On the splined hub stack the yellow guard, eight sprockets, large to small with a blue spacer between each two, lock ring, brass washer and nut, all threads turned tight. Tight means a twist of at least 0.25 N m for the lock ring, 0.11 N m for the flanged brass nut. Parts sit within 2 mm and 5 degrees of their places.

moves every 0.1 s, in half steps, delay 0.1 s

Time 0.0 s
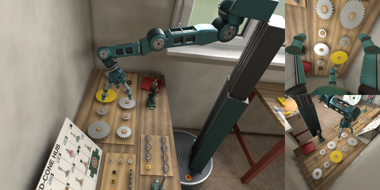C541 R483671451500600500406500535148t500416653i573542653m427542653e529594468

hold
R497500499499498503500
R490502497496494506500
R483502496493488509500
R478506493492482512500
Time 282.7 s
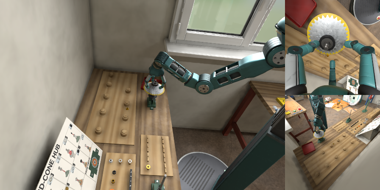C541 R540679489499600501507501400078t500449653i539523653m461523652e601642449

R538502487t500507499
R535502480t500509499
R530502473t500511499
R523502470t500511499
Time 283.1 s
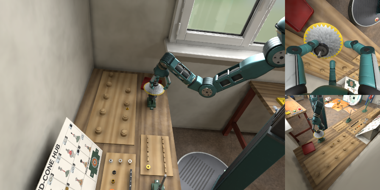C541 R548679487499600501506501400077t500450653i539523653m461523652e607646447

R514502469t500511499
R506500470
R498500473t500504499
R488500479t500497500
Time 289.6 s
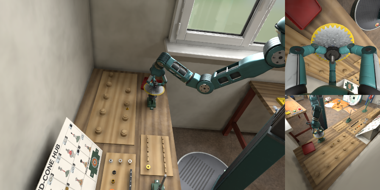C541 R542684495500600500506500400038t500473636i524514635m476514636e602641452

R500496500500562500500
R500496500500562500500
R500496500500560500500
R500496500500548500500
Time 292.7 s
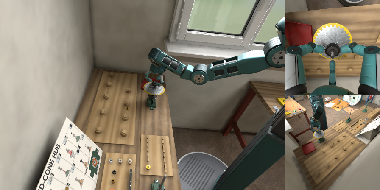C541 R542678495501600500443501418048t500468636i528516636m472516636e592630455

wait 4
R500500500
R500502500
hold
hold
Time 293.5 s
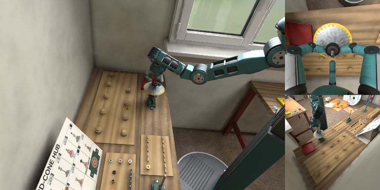C541 R542679495501600500443501418048t500468636i528516636m472516636e592630455

hold
R500492500500496500500t500505500i495497500m504497500
R500482500499490503500t500511500i491495500m509495500
R500466500499480503500t500503498i495497498m505497498
R501454497500474500500t500501500i499500500m501500500
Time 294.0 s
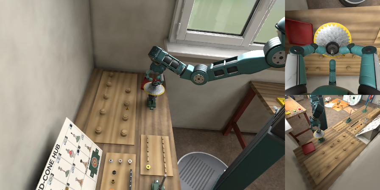C541 R542675495500600500449500414033t500475636i521512636m478512636e593631455

R500448489500468500500t500502500i497498500m503498500
R498454477500464500500t500503501i497498501m503498501
R497470452500462500500t500504501
R493490427500462500500t500503498i496497498m504498498
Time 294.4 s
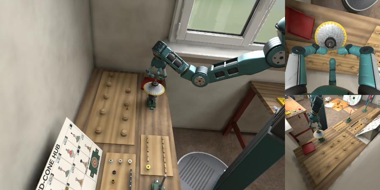C541 R541666490499600500472500404029t500477637i519511636m481511636e594634452

R494510406500466500500t500509495i488493493m512493493
R493524398500470500500t500500499i498499499m502499499
R495532393499472498500t500504498i494497497m506497497
R496536394499474498500t500496503i506504504m494504504
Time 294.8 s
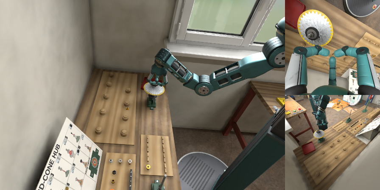C541 R540669473499600500492500400016t500481634i513507633m487507633e597639444

R498536400500470500500
R498536406498466501500
R497532415498464501500t500499501
R496528424500462500500
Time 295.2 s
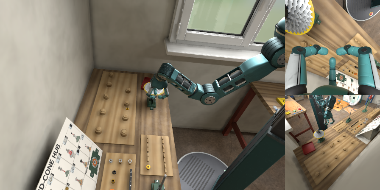C541 R539677450500600500518500402026t500478636i518510636m482510636e603646431

R495526427500460500500
R496526429498460501500
R496526429498462501500
R494526429500462500500
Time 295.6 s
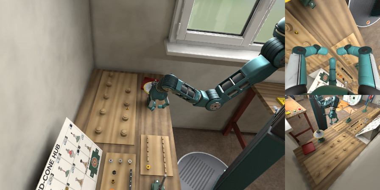C541 R539682437500600500542500409026t500478636i518510636m482511636e607648427

R494526429500462500500
R494526429498462501500
R492526428498460501500
R491528426500460500500
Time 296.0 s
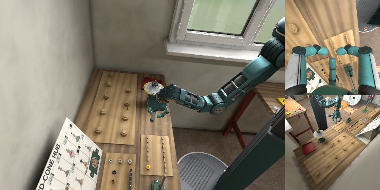C541 R537687422500600500565500424026t500478636i518510636m482511636e610650422

R491528426500462500500
R490528424498462501500
R488526425498462501500
R489528423498462501500
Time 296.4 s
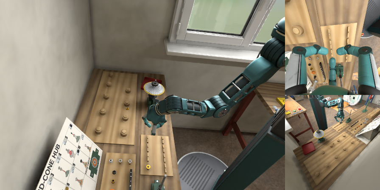C541 R535693407500600500583500445026t500478636i518510636m482511636e611650417

R489528421498462501500
R490530418498460501500
R492530419501460502500
R494530419501462502500
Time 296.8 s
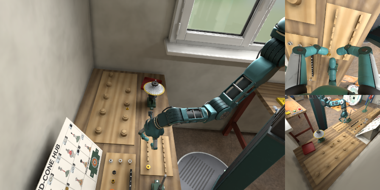C541 R533699390501600500595500470026t500478636i518510636m482511636e610648412

R495526425498466501500
R496522433498470501500
R496518450498478501500
R499514464498484501500
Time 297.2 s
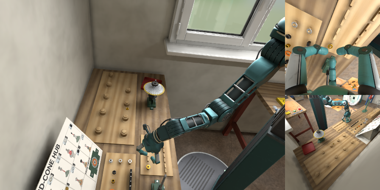C541 R532705374500600501600500495026t500478636i518510636m482511636e608645405

R500508478498490501500
R499504487
R499500496500498500500
hold
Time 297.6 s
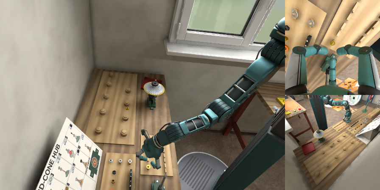C541 R532706371500600500600500500026t500478636i518510636m482511636e607644403

hold
R500500500
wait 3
R500514500
R500532500498500501500
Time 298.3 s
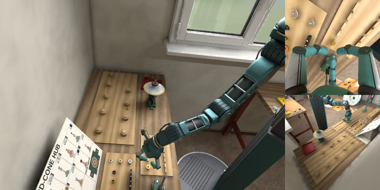C541 R532706371500600500600500500026t500478636i518510636m482511636e607643403

R503554501
R501566502
R500562500
R500546500
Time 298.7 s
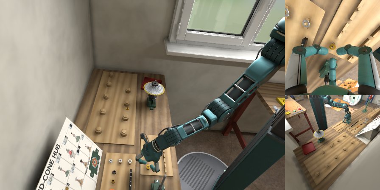C541 R532716371500600500600500500026t500478636i518510636m482511636e606642403

R502528499
R502514499
R500504500
hold
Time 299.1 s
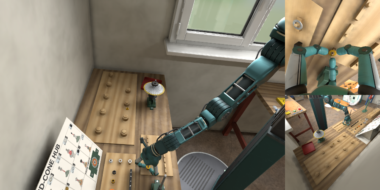C541 R532723371500600499600500500026t500478636i518510636m482511636e603640401

hold
hold
Rt500504500i498499500m502499500
Rt500506500i496498500m504498500
hold
